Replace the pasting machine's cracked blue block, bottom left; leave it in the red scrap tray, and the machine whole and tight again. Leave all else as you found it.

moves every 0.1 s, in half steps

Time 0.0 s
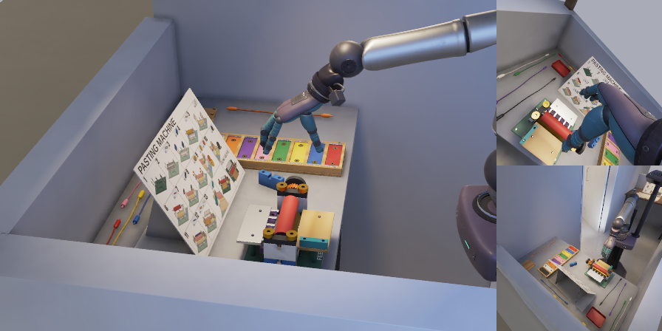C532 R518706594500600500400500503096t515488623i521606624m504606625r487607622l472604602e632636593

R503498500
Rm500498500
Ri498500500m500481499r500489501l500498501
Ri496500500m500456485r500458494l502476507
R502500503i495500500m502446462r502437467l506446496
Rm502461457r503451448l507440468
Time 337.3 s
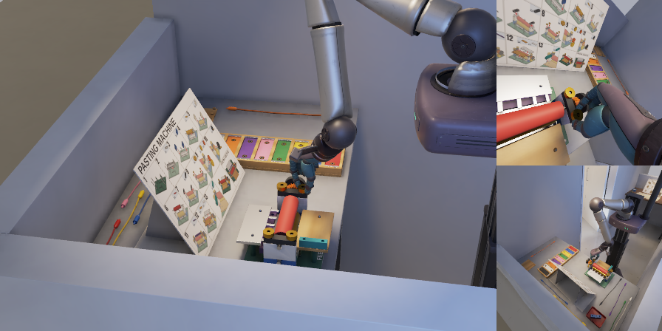C532 R526753625500600500446500584010t511529624i515562625m506545563r490543556l478542551e536623640

R503496501t500499500i503502501
R502494499t500497500i501504500
R502488499t503492499i501508500m500499504r500499502l500499501
R502480499t504493500i499508500m500498507r500498506l500498505
R503480501t503497500i497503500m500498507r500500505l500499504
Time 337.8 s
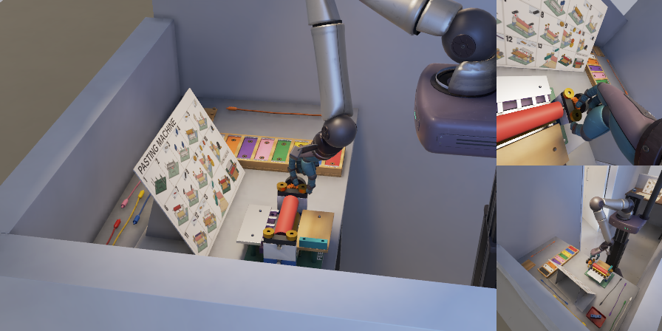C532 R526752625500600500446500584021t513521624i519571625m506544567r490541558l478540553e536621640

Rm500500506r500499503l500499502
Ri498499500m500501504r500500502l501499504
Rt501501500m500501503r500500502
Rm500500502r500500502l501500504
Rr500500502
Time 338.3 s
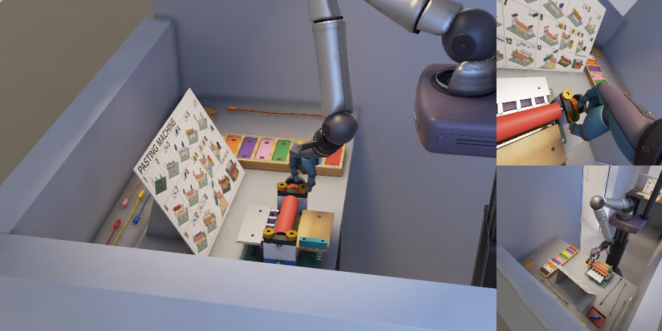C532 R526750625500600500446500584020t515522624i515571625m506544574r490541564l479539559e536619640

R504494500500496500500t500491500i500509500r500500502l500500501
R511480499500482500500t500479500i500521500
R519466497500468500500t500474500i500526500r500499501
R525456496500458500500r500499501
R527452495500456500500
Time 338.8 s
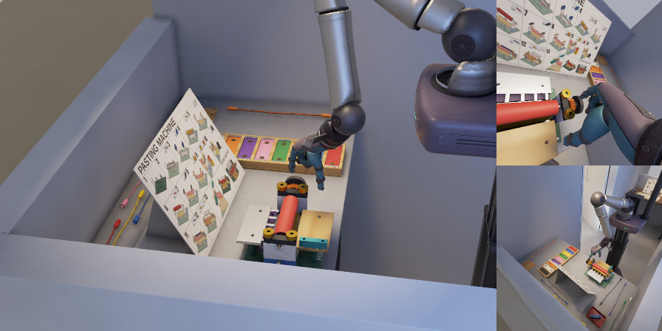C532 R528745625500600500432500573061t515495624i515599626m506543574r490540566l479539560e539614641

R527452495500454500500
R527452495500454500500
R527452495500454500500
R527452495498454501500
R527452495498454501500
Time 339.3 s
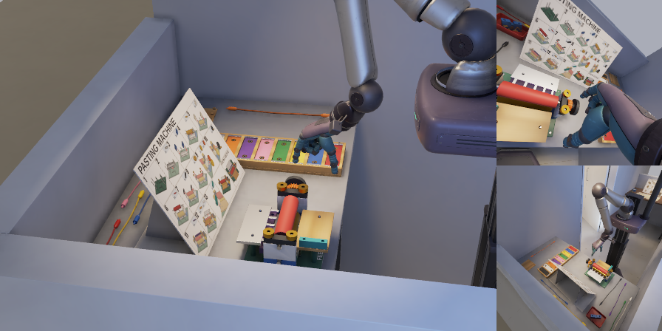C532 R534735624500600500411500546062t515494624i515600625m506543574r490540566l479539560e546603643

R527452495500454500500
R527452495500454500500
R525456496500460500500
R519470497500472500500
hold
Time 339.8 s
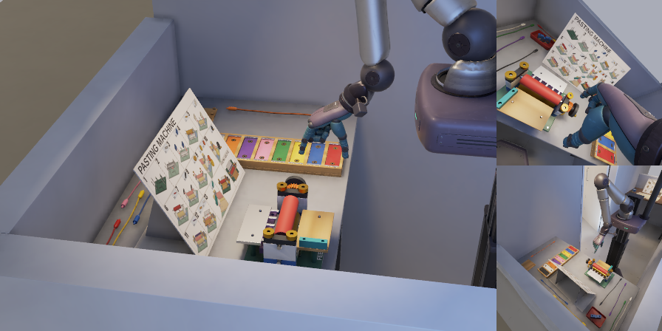C532 R538726623500600500402500520062t515494624i515600625m506543574r490540566l479539560e557591645

hold
hold
hold
hold
hold
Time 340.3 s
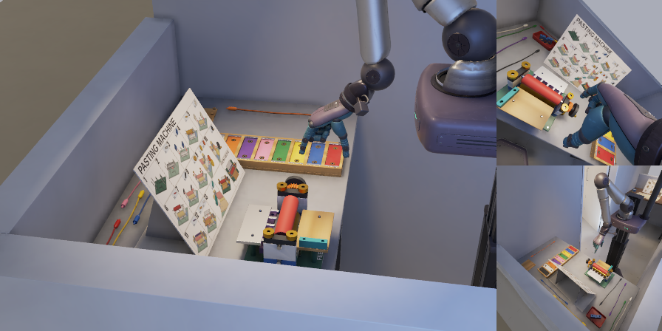C532 R538726623500600500402500519062t515494624i515600625m506543574r490540566l479539560e558591645

hold
hold
hold
hold
hold
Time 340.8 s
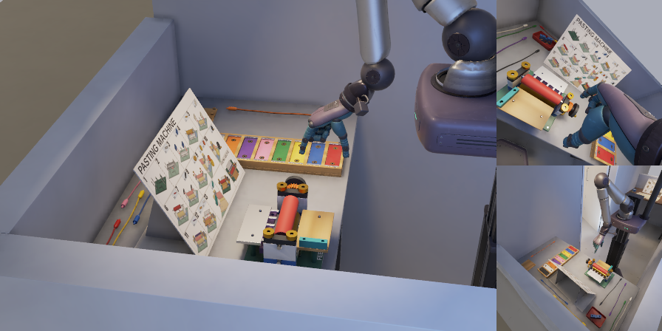C532 R538726623500600500402500519062t515494624i515600625m506543574r490540566l479539560e558591645

done
